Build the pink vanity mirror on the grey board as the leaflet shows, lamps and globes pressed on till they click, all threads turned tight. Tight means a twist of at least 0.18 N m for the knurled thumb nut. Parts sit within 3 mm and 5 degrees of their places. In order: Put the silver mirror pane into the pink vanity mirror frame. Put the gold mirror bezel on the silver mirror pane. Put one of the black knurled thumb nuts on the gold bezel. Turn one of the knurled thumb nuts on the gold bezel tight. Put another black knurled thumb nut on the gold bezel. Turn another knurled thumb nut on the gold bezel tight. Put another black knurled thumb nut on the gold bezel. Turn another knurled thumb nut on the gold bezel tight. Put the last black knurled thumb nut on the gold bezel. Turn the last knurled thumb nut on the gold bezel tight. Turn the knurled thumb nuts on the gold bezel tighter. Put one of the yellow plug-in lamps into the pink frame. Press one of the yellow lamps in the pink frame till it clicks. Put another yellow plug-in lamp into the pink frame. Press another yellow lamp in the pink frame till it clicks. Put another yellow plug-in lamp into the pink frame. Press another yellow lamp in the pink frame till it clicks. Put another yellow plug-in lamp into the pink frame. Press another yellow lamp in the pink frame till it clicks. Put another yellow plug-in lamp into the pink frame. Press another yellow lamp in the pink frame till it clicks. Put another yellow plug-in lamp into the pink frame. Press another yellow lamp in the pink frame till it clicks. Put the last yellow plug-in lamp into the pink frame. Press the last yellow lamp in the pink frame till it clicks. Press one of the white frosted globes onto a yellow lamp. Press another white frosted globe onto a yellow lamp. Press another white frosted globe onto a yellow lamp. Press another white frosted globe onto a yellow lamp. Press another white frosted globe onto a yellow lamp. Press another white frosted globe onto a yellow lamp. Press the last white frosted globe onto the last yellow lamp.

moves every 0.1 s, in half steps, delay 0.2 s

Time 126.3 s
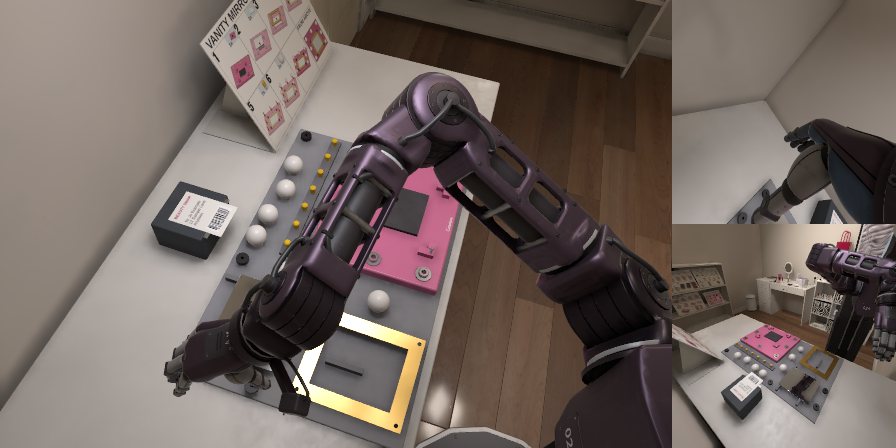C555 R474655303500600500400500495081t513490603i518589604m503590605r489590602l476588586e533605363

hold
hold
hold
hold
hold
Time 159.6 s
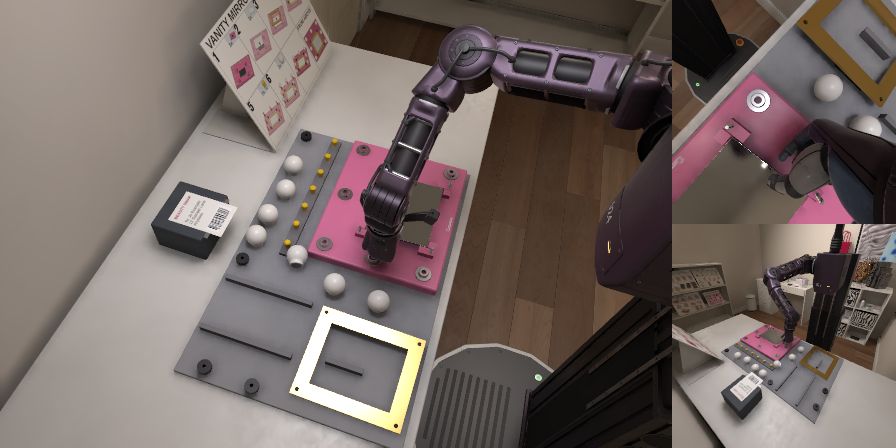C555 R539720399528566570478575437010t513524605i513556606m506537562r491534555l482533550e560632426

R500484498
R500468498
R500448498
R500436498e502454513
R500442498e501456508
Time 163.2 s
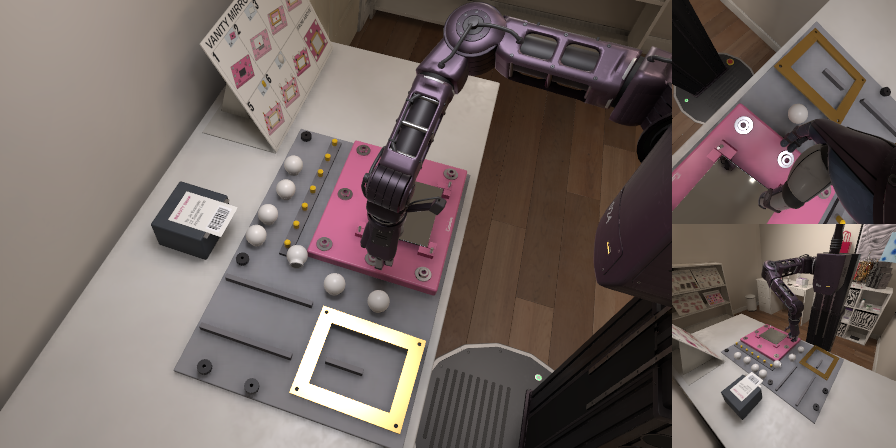C555 R536707387523577559475563427059t513506605i519577605m505577605r491534555l482533550e560625427

R480512413465500514500t500505500i500495500m500495500
R480512413465498514500i500496500m500497500
R481512417469498513500t500501500i500499500
R484510434475500512500t500505499i500496499m500496499r500500499l500500499e497526481
R488508453480500509500t500502500i500499500m500499500r501500500l501500500e498516487
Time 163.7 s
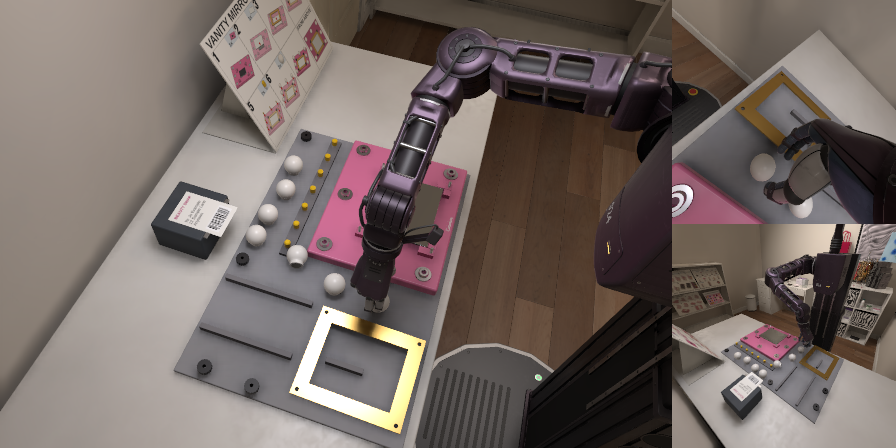C555 R529711363513594533469535411036t513515604i519564605m505564605r491534555l482533550e558633423

R495504475t501506499i500497500m500497500r500500499l500500499e501508496
Rt500498501i500501501m500501501r500500501l500500501
Rt500498500
Rm500502500
hold
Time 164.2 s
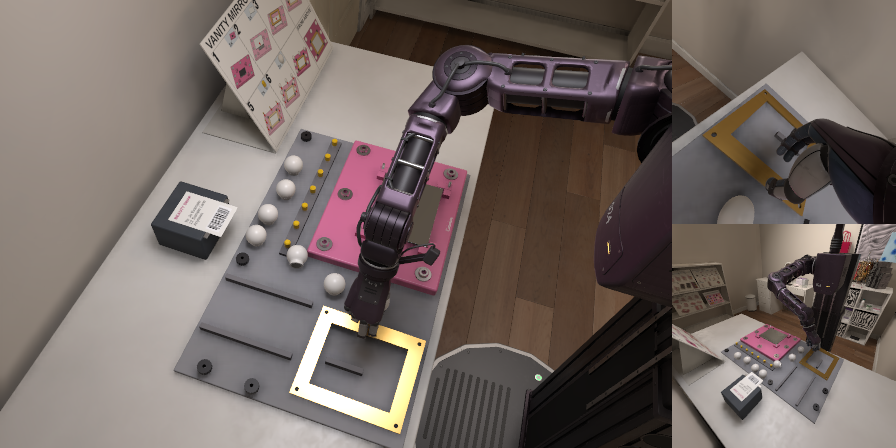C555 R526712353507598519468520408029t513519604i519561605m505561605r492534555l482533550e558637419

Rt500499500
hold
hold
R502500500
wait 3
R500520498
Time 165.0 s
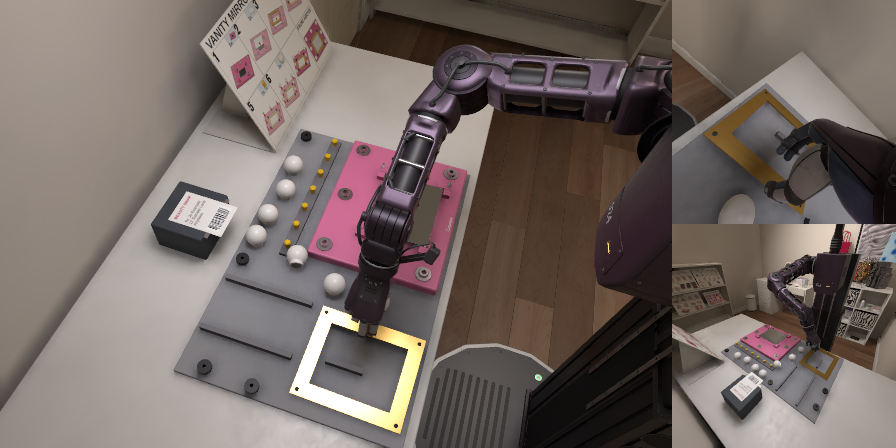C555 R526712353507598519468520408034t512516604i519562606m505563605r492534556l482533551e558637420

R500540498500500502500
R502550498
R502548500
R502544498498500500500
R502534498
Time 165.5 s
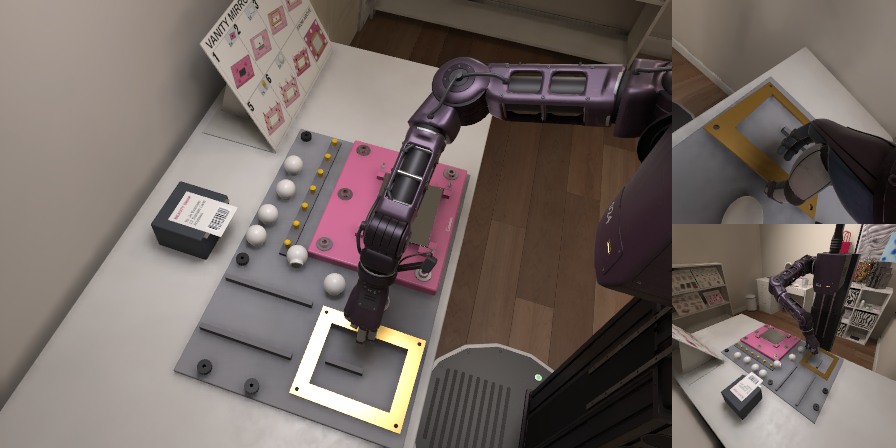C555 R527721353506598519468520407034t512516604i519562606m505563605r492534556l482533551e559642418

R500520498
hold
hold
Rt500505500i500494500m500495500
hold
Rt500505500i500494499m500495500
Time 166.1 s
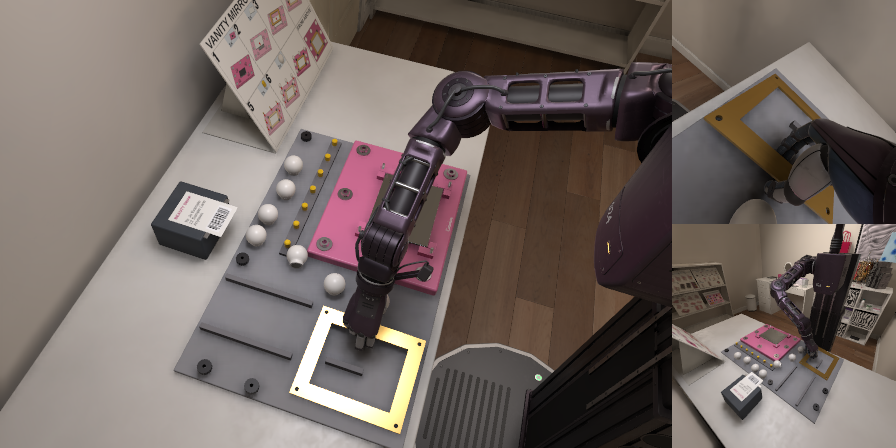C555 R526727353507598518468519407034t512516604i519562606m505563605r492534556l482533551e560647417

Rt500504500i500493499m500495500
Rt500504500i500498499m500495500
Rt500501500m500499500
Rt501512497i499495499m500496498r500500498l501500498
Rt502524492i499488497m499490496
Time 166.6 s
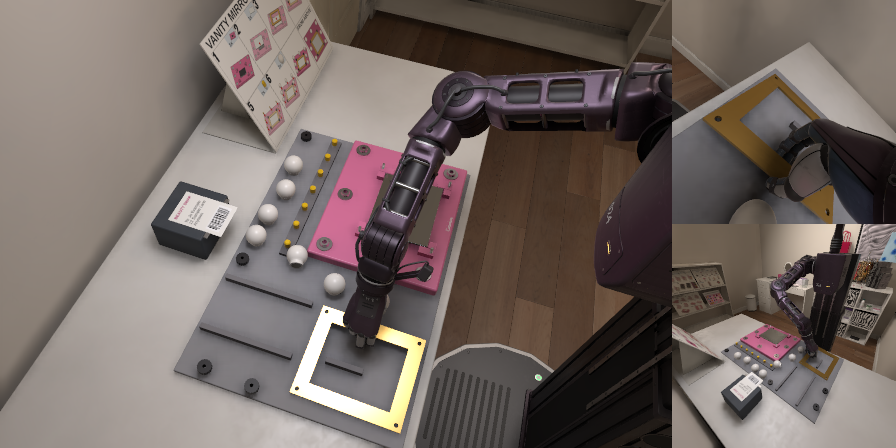C555 R526727353507598518468519407024t513520605i520557605m505556606r492534556l482533551e560647417

Rt503530487i498484495m499486493r500500497
Rt503529488l500500498
Rt503529488i498483494m500485493r500500498
Rt502515494i499487496m500491497r500500498l500500498
Rt501507498i499488496m500492498r500500498l501500498
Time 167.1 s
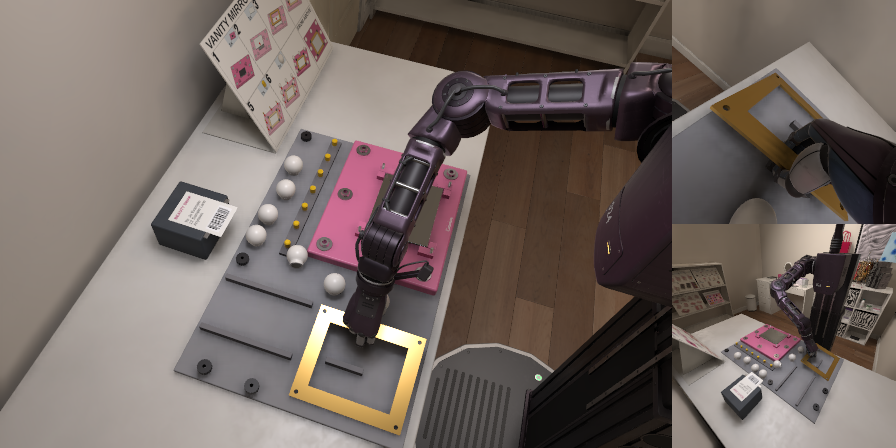C555 R526727353507598518468519407000t514539599i519549603m505548601r492534553l482533548e560647417

Rt500506498i499491497m500494498l500500499
Rt500503499i499497499m500499499r500500501
Rt500501499i499502500m500502500l500500501
Rt500499499i500504500m500505500
Rt500497499i500505500m500506500
Rt499486503i500510501m500513502r500500502l500500501
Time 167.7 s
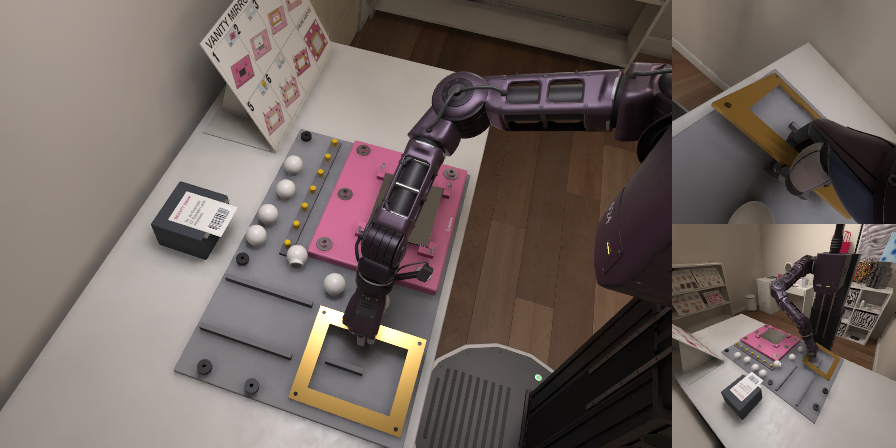C555 R526727353506598518468519407000t514537600i519549604m505547602r492534552l482533546e560647417

Rt499480504i500512501m500512502l500500501
Rt499478504i500512501m500509503l500500501
Rt500487503i500508501m500504502r500500502l500500501
Rt500496501i500501500m500502501l500500501
Rt500502500i500497500l500500501
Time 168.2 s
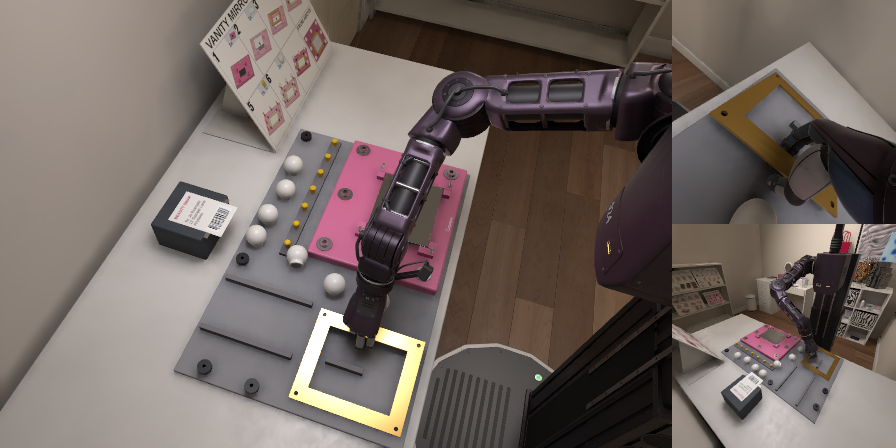C555 R526727353507598518468519407031t513519603i519564605m505562604r492534554l482533548e560647417

Rt500503500i500496500
Rm500499500l500500501
hold
Ri500498500l501500501
Rm500498500
Ri501498500
R502500500500500502500
R500498498495500503500
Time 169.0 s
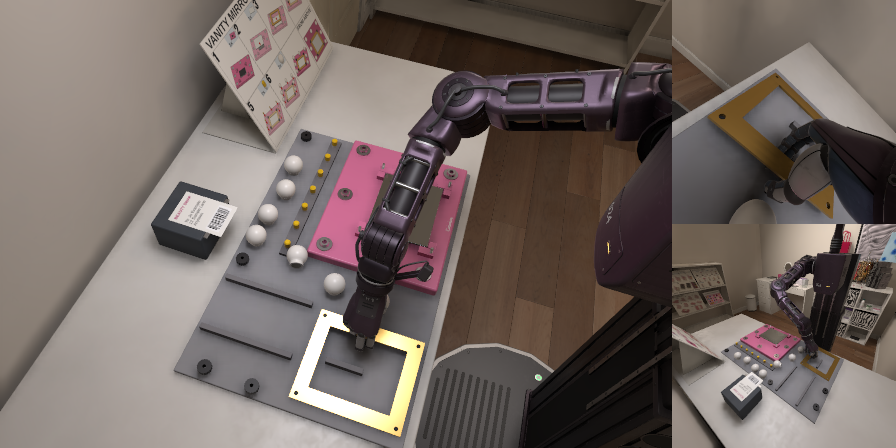C555 R526727353507598518468519407035t513516604i520563605m505564606r492534556l482533550e560647417

R501498496489500506500
R501498496484500507500
R501498496487498506500i499500500
hold
R500500498498500502500m500501500
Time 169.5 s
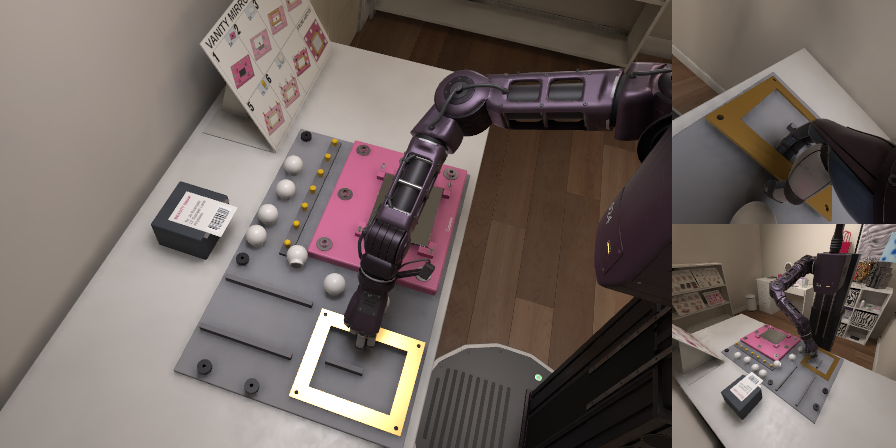C555 R526727353503599511467512406033t513516604i521562605m505562606r492534556l482533550e562648419

Ri500501500
R500500498t500505500i500495500m500494500
Rm500494500
Rt500505500i500495500m500494500
Rt500504500i500495500m500497500
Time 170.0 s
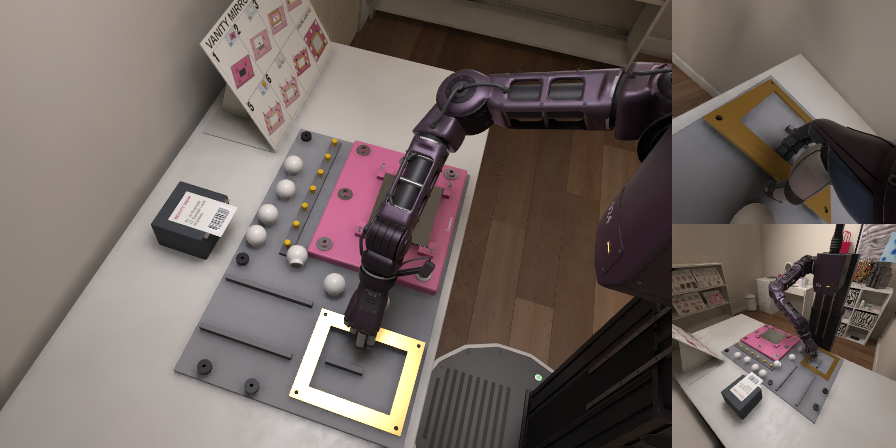C555 R526726352501600508468508406032t513517604i520562605m505562606r492534556l482533550e562649420

Rt500504500i500499500m500499499
Rt500505499i500497499m500496498
Rt501516495i499492497m499491496r500500498l500500498
Rt503526490i498486495m499486494
Rt503528489i498485495m499485494r500500497
Ri498485495m500485494l500500498
Rt503527489r500500498
Rr500500498l501500498
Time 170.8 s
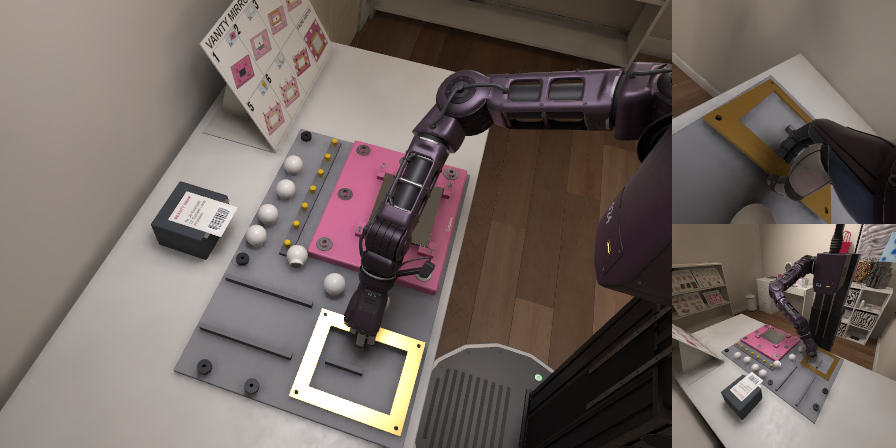C555 R526727352501600508468508406020t513523604i519556605m505556605r492533553l482533548e562649420

Rr500500498l501500498
R502494498
R502484498r500500498l500500498
R500474498498500500500
R500466500494500501500
R502460500489500504500r500501498l500501499e505480525
R502454500485500505500e509480530
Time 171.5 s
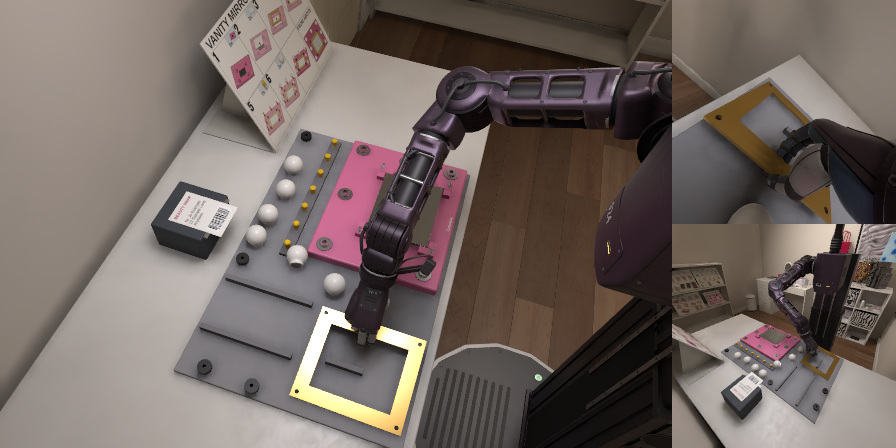C555 R526724352502600508468508406020t513524604i519556605m506556605r492533550l482533545e562648421

R502456500483500505500e513486531
R502462500483500505500e513492527
R502474498487500504500
R501486496m498484493r499501499l500501499
hold
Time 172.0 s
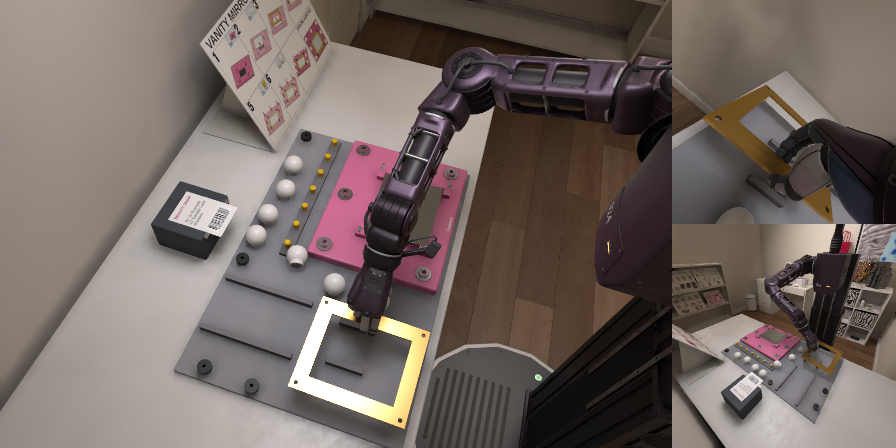C555 R526713353498600495467495406020t513524604i519557605m506557606r492534548l482534544e565644428

R500498498
hold
R505498505498504500500i499484495r500501500
R514498515498512502500
R521500528500522502500
